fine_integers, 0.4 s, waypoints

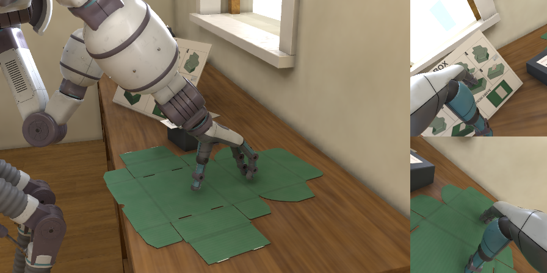R 477 -614 33, 1 1 -100, 100 0 1, 119, tips 21 -14 152, 30 130 154, 6 130 155. L 508 -27 160, 0 0 -100, -100 0 0, 119, tips 21 14 152, 30 -130 154, 6 -130 154. Base. Camera -6 -1443 535, 43 82 -38, 88 -47 -1
47733,-61435,3299,22207,22192,178,11900,2129,-1356,15191,2994,12958,15361,573,13026,15451,50752,-2679,16013,22217,-22207,-7,11900,2140,1353,15193,2993,-12963,15359,580,-13015,15447,0,0,0

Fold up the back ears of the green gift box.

47628,-62856,1385,22292,22097,172,11900,2124,-1353,15192,2996,12954,15362,572,13022,15453,50788,-2610,15979,22222,-22206,-11,11900,2140,1353,15193,2993,-12963,15359,580,-13015,15447,2,12,0
